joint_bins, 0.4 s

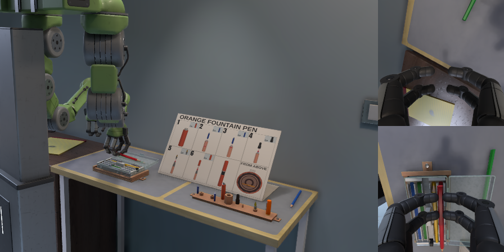R joints -49 -1 57 41 41 -116 77, 381 169 64, -1 5 -100, 98 20 0, 5, tips 18 -11 130, 18 10 130, -18 10 130, -18 -11 130. L joints 30 -21 46 88 40 -118 43, 439 407 102, 26 15 -95, -79 -54 -30, 21, tips 18 19 131, 18 -18 130, -18 -18 131, -18 18 130. Torso joints 806. Base. Camera -574 -1180 598, 70 67 -23, 70 -72 4

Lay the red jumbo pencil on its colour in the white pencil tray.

127 136 112 122 118 144 120 0 128 128 128 128 128 128 128 128 128 128 128 128 128 128 128 128 128 128 128 42 128 128 128 128 128 128 128 128 128 128 128 128 128 128 128 128
